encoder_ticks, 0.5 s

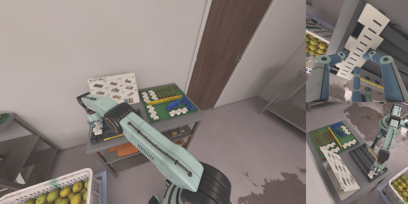R joints -12 63 37 0 71 125, 663 156 862, 1 3 -100, -38 -92 -3, 37, tips 0 -31 147, 21 12 145, -21 11 145. Torso joints 258. Base. Head -41 42. Camera 37 155 1514, 56 -49 -66, -66 -75 0
1909,2761,2469,2047,2855,3467,37,0,-31,147,21,12,145,-21,11,145,258,0,0,2048,1577,2520

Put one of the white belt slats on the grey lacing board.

1912,2769,2472,2043,2839,3464,21,0,-11,139,13,-2,140,-14,-3,139,258,0,0,2048,1577,2520
